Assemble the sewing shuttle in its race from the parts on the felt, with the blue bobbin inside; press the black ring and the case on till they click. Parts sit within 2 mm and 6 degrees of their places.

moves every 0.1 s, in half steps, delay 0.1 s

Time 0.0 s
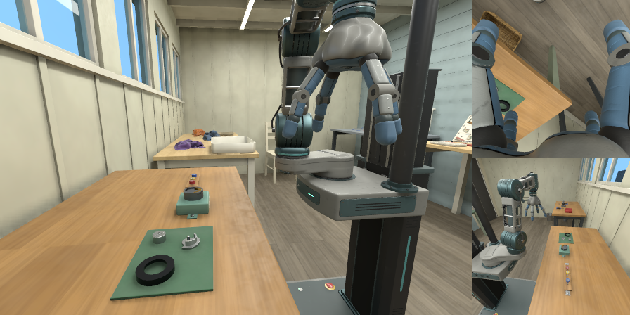C511 R545506344500600500511500401160t500407658i593500658m500593658r407500658e543450413

hold
B505500500
B518500500
B533500500
B540500500
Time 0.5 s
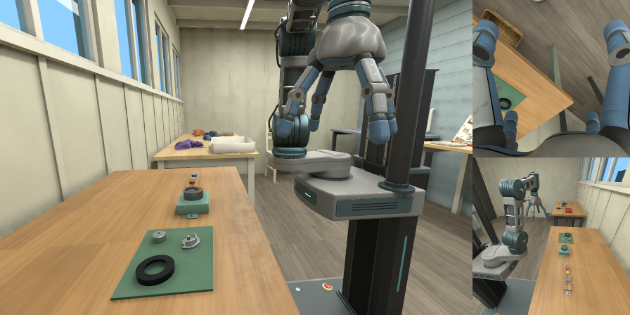C511 R538506343500600500511500401160t500407658i593500658m500593658r407500658e536450412

B535500500
B522500500
hold
hold
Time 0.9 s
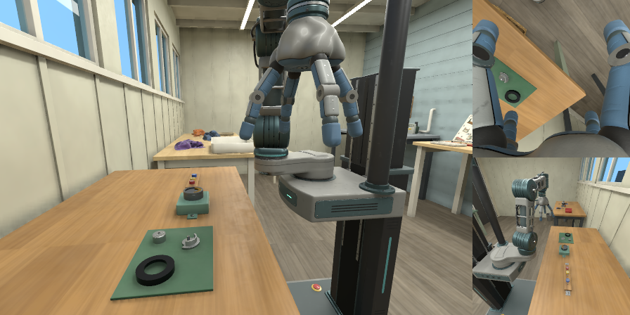C511 R527506342500600500511500401160t500407658i593500658m500593658r407500658e526450411

hold
hold
hold
hold
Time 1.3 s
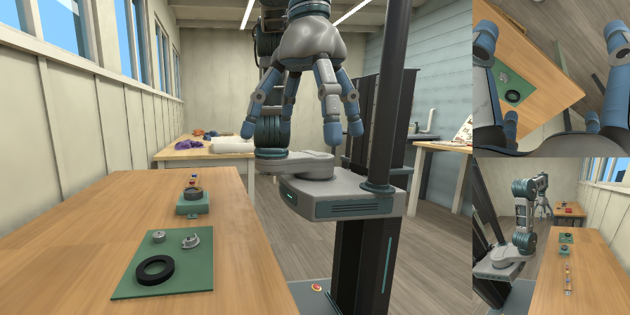C511 R528506342500600500511500401160t500407658i593500658m500593658r407500658e526450411

R484504501500490500500t500506500i494500500m500494500r506500500
R462510503500480500500t500512500i488500500m500488500r512500500
R438518507500470500500t500511500
R424522508500464500500t500511499i489500499m500489499r511500499
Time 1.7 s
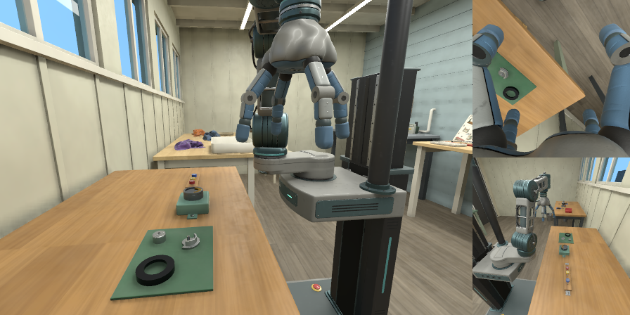C511 R521508343500600500524500403147t500417658i583500658m500583658r417500658e522452410

R418528506500462500500t500511500i489500500m500489500r511500500
R418530506500460500500t500511500i489500500m500489500r511500500
R420534508500460500500t500512500i488500500m500488500r512500500
R422538508500460500500t500511500i489500500m500489500r511500500
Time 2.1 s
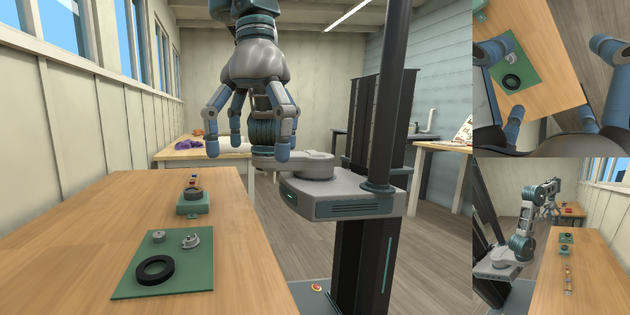C511 R503514344500600500551500414120t500431658i571500658m500571658r429500658e513458408

R426542506500460500500t500512500i489500500m500489500r511500500
R428546505500460500500t500512500i489500500m500489500r511500500
R432554505500460500500t500512500i489500500m500489500r511500500
R436560505498462500500t500512500i488500500m500488500r512500500e460562499
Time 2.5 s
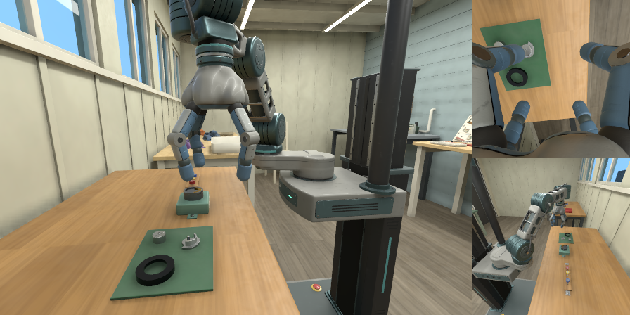C511 R488524345500600501574500433092t500446658i558500658m500558658r442500658e503468405

R446566504498462500500t500512500i488500500m500488500r512500500e464570501
R456570505500462502500t500512500i488500500m500488500r512500500e474574502
R466574503500468502500t500513500i488500500m500487500r513500500e480578501
R478574502500476500500t500513500i487500500m500487500r513500500e486576503
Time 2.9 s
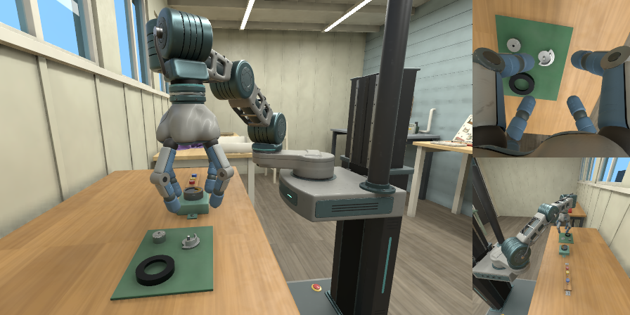C511 R478539346500600501589500455063t500461658i544500658m500544658r456500658e496482405

R488560501498486500500t500506500i487500500m500487500r513500500
R496542500t500505500i489500500m500494500r506500500
R498524500i494500500m500494500r506500500
Rt500505499i494500498m500493498r507500498
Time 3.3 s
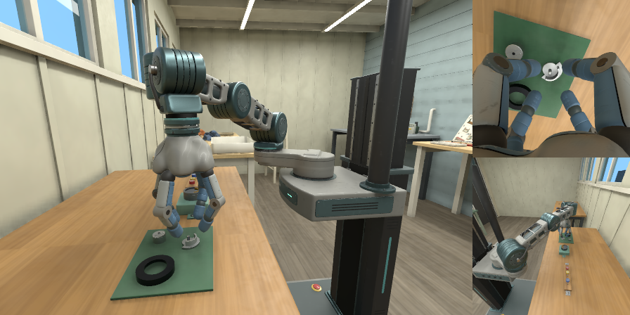C511 R477549346500600500592500461044t500470658i531500658m500533658r467500658e495492406

Rt500514495i482500492m500479492r521500492
R502498500t500500499i499500500m500498500r502500500
R502502500t500496501
R502514500500502500500
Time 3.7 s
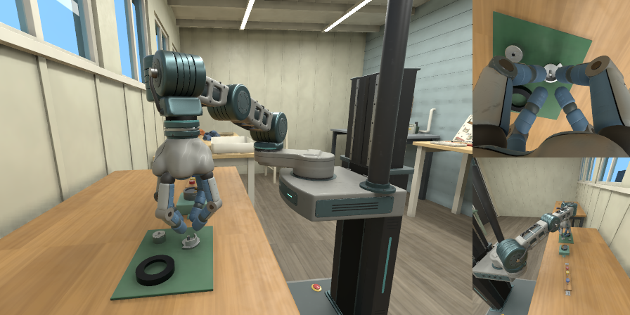C511 R477549346500600500592500460031t500474656i525500656m500524656r476500656e495493406

R502526498500504500500
R500530498
R500526500t500505500i494500500m500494500r506500500
R500516500t500511500i488500500m500488500r512500500
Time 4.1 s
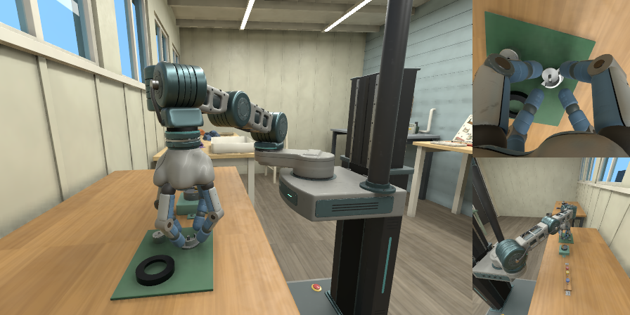C511 R477555346500600500591500459036t500472657i528500658m500527658r473500658e495498405

R500510500t500512500m500489500r511500500
R500504500t500501499i497500498m500497498r503500498
Rt500498498i495500496m500497496r505500496
Rr505500496
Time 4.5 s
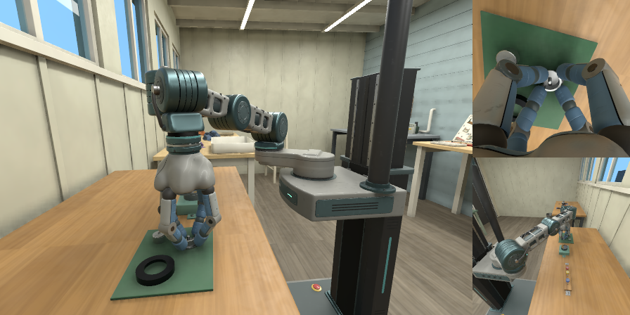C511 R477556346500600500591500459023t500479656i523500658m500521657r477500658e495499405

hold
Rm500497499
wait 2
R500492500
R500484500500502500500
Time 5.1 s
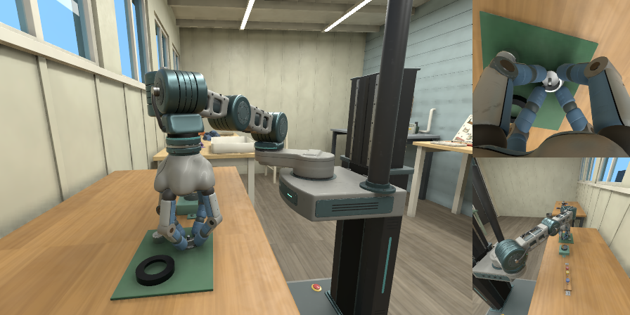C511 R477555346500600500591500459024t500478655i523500657m500521656r477500657e495499405

R500476502500516500500
R500470504500536500500
R499458510500558500500
R497446518500576500500
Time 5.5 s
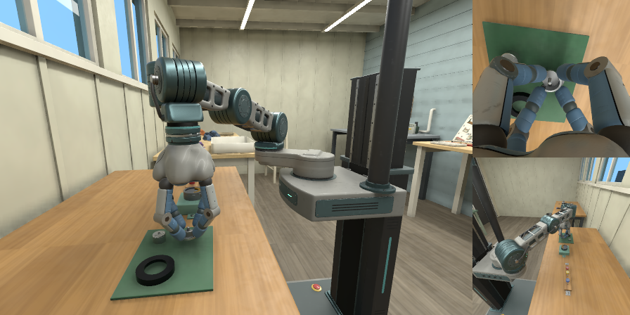C511 R477549347500600500579500438024t500478655i523500657m500521656r477500657e496493407

R494446531500586500500
R493452543500588500500
R492460551500588500500
R492466555500588500500
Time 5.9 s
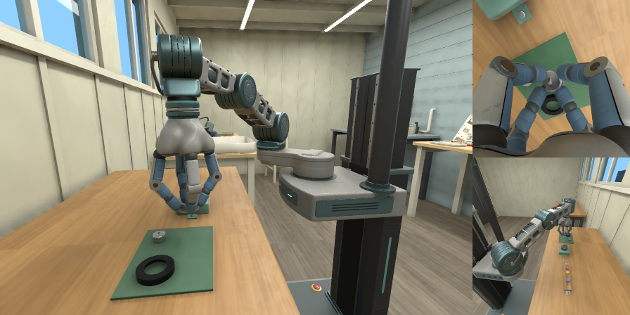C511 R476539355500600500526500403024t500478655i523500657m500521656r477500657e501483417

R490474559500586500500
R491480561500586500500
R491484563500588500500
R491488563500588500500
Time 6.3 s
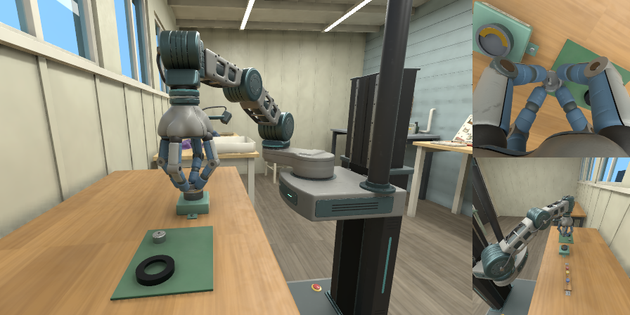C511 R474534368499600500463499407024t500478655i523500657m500521656r477500657e507478428

R489492563500586500500
R489494563500586498500
R491494561500588498500
R492496559502586500500
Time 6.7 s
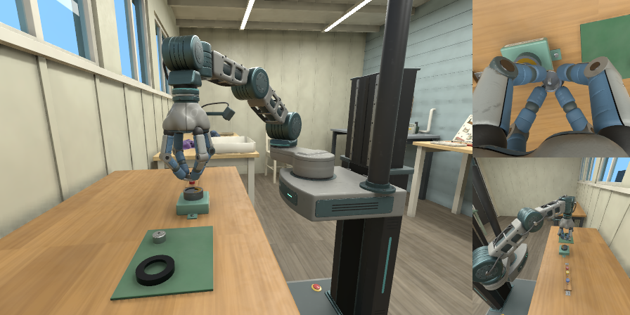C511 R471533381500600500415500448024t500478655i523500657m500521656r477500657e513476438

R494498549502574500500
R495500536500558500500
R496500520500534500500
hold
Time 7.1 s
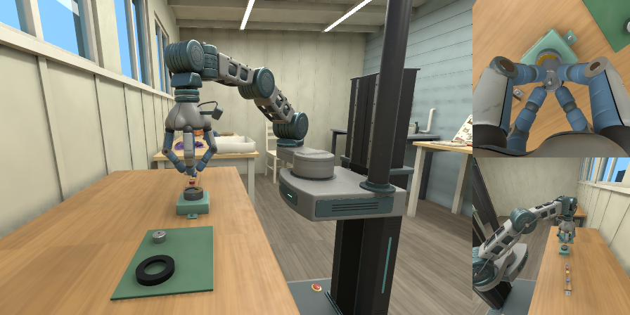C511 R470533389500600500401500489024t500478655i523500657m500521656r477500657e517476442

hold
hold
R500500500
hold
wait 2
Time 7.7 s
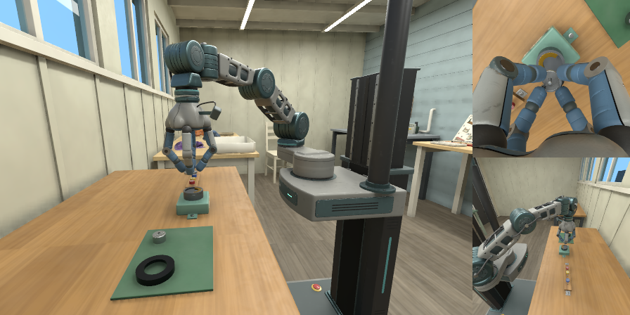C511 R470533389500600500401500489024t500478655i523500657m500521656r477500657e517476442

R500516498499500508500
R500536498499500514500
R502546502499500516500
R500546500497500516500e508588497
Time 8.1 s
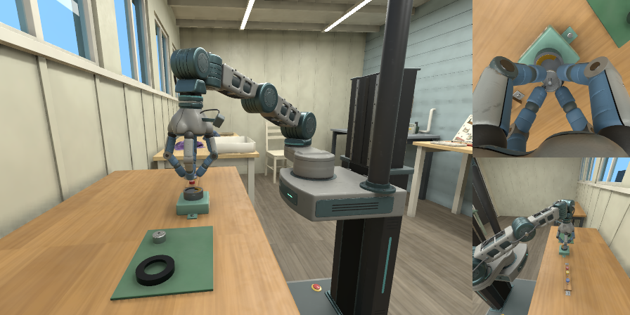C511 R470538389492600500401492489024t500478655i523500657m500521656r477500657e520493440

R500538502499500512500e504560502
R504524502498500506500e500534498
R506512500
R508506499500500498500
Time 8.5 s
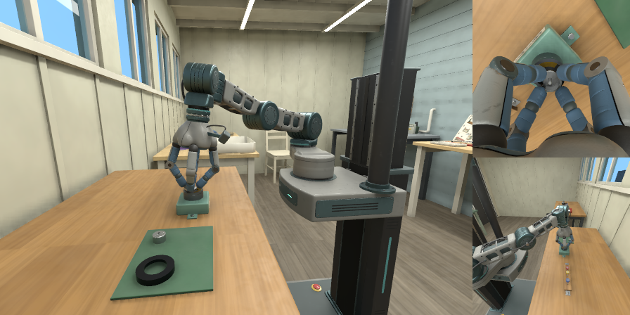C511 R470544389486599498402486489024t500478655i523500657m500521656r477500657e521503440

R502500502501500492500e490470505
R498502500503500484500e470444506
R492504499502500480500
R494504498501500482500
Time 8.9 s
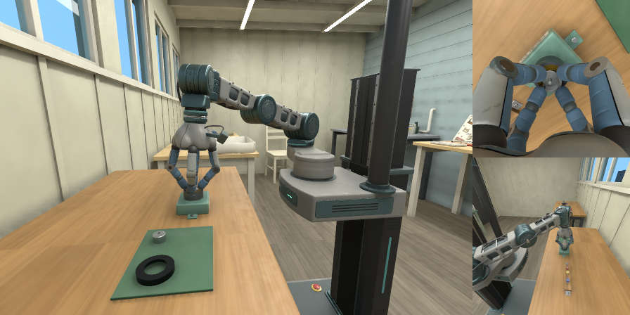C511 R471545389495600500401495489024t500478655i523500657m500521656r477500657e516493441

hold
hold
R500502500500500500500
hold
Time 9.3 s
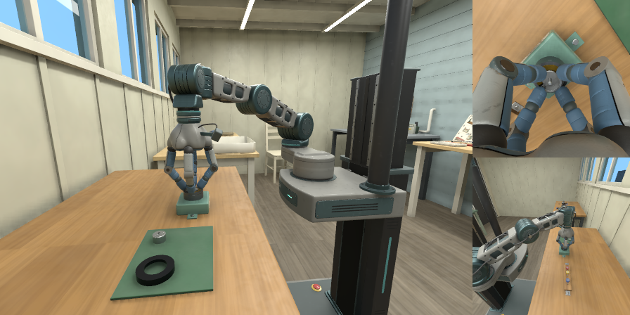C511 R470545389500600500401499489024t500478655i523500657m500521656r477500657e514489442

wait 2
Rt500498501i497500499m500499499r503500499
Rt500494502i503500500m500505501r497500500
R500500500t500490502i508500501m500510501r491500501
Rt500491501i509500501m500510501r490500501
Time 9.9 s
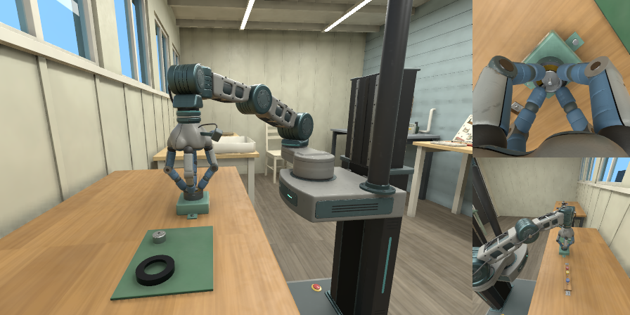C511 R470545389500600500401500489033t500473657i526500657m500525657r475500657e514489442

Rt500493501
Rt500497500
Rr499500500
Rt500501500
Rt500501500
R500498500
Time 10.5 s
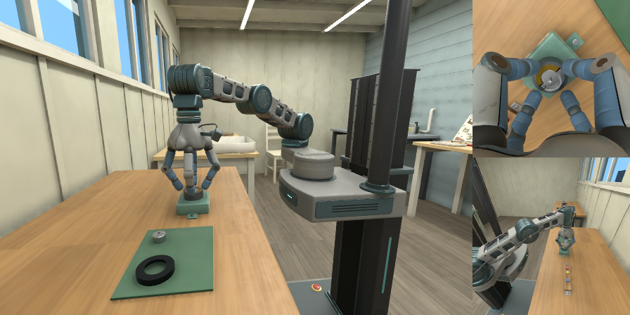C511 R470545389500600500401500489046t500468658i533500658m500532657r467500658e515489442

R500492500
R500484500
R500480500
R500480500
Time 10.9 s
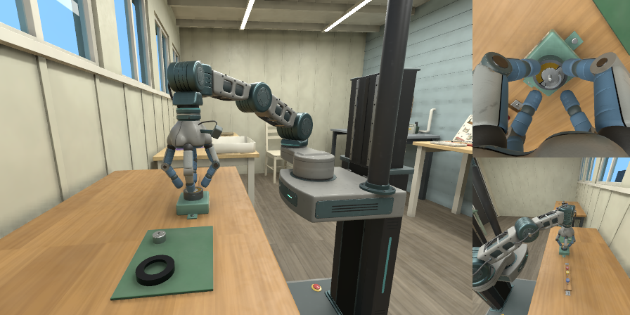C511 R470542389500600500401500489045t500468658i533500658m500532657r467500658e514486442

R500486500
hold
hold
R498486478t500498500i502500500m500502500r498500500
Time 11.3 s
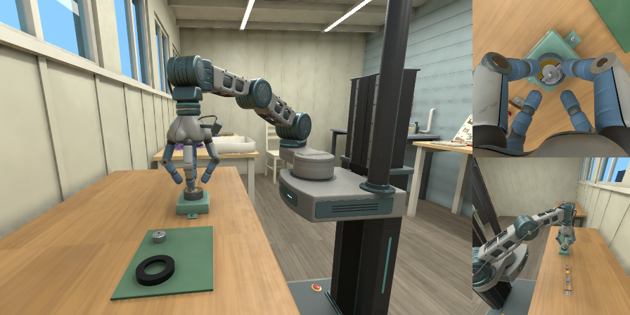C511 R470540389500600500401500489045t500468658i533500658m500532657r467500658e514484442

R496474452t500487500i512500500m500513500r488500500
R495476412
R493486384
R494498368
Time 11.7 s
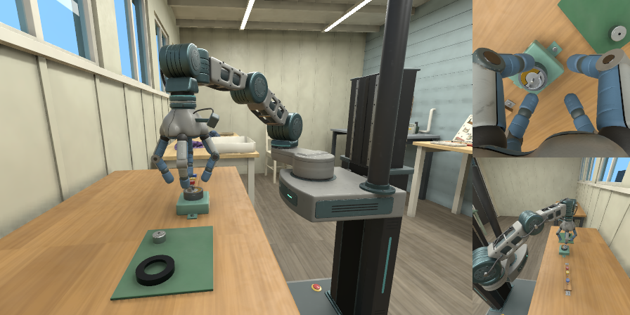C511 R469536373500600500401500489069t500455658i543500658m500544658r457500658e508480431

R494506366
R494514368
R494522368
R495534376
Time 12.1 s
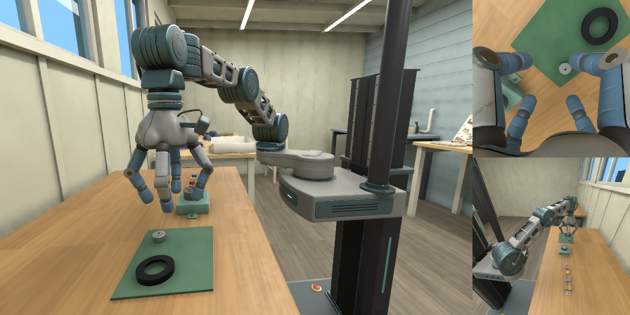C511 R468539345500600500401500489071t500455658i544500658m500545658r455500658e500482408

R496542390
R496546422
R497544454
R495528482
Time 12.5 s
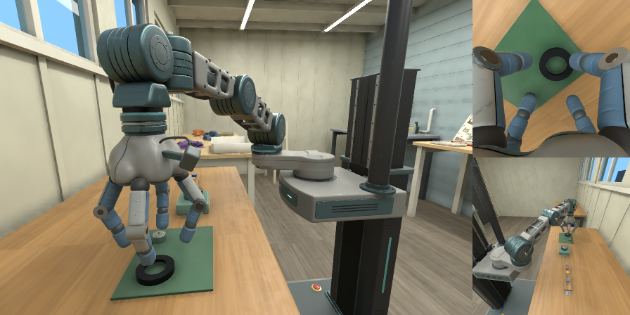C511 R468548328500600501401500489071t500455658i544500658m500545658r455500658e498492392

hold
R500502500
hold
R500504500
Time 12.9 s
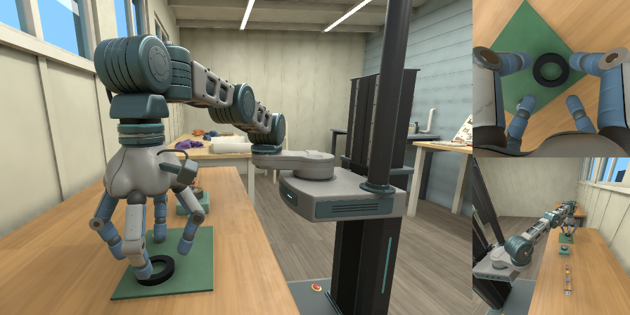C511 R467549327500600500401500489071t500455658i544500658m500545658r455500658e497494392

R500516500
R502530500
R502534500
R502528500t500506500i494500500m500494500r506500500
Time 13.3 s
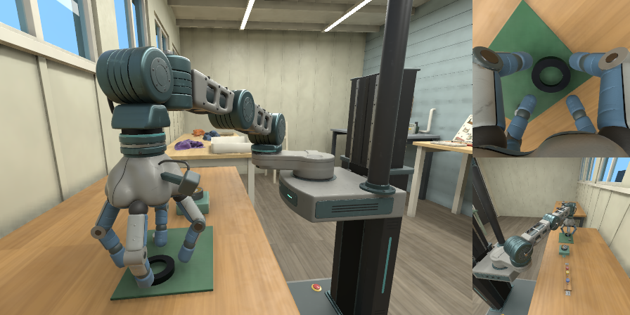C511 R468554327500600500401500489071t500455658i544500658m500545658r455500658e497499392

R502518500t500511500m500489500
R500510500t500505500i494500500m500495500r506500500
Rt500505500i494500500m500495500r506500500
Rm500499500r506500500
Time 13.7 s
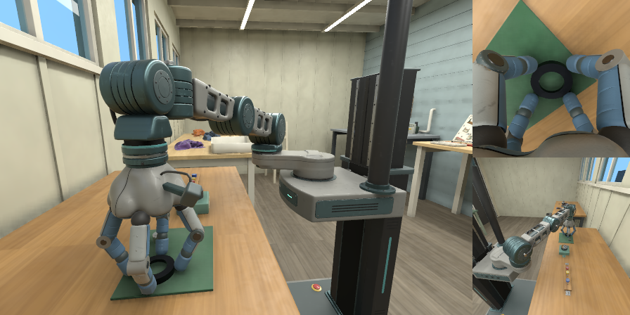C511 R468556327499600500401499489057t500462658i539500658m500538658r460500658e497501392

Rt500504499i494500498m500494498r506500498
Rt500505499i494500498m500493498r505500498
Rt500504498m500493498
Rt500504499
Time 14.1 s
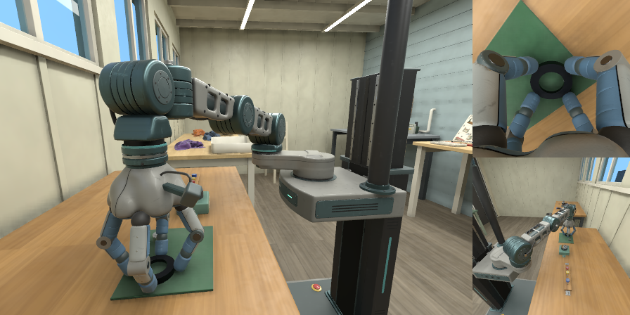C511 R468556327500600500401500489054t500464657i537500657m500537657r463500657e497500392

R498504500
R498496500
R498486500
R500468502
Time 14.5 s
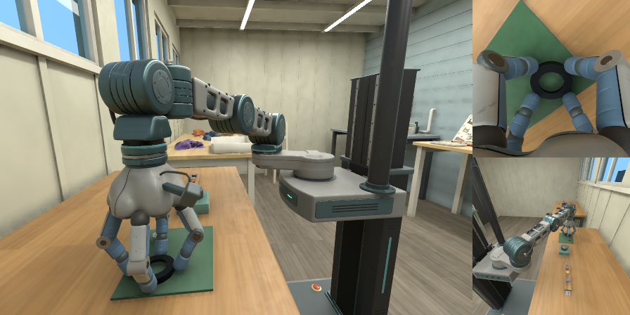C511 R468555327500600500401500489054t500464657i537500657m500537657r463500657e497500392

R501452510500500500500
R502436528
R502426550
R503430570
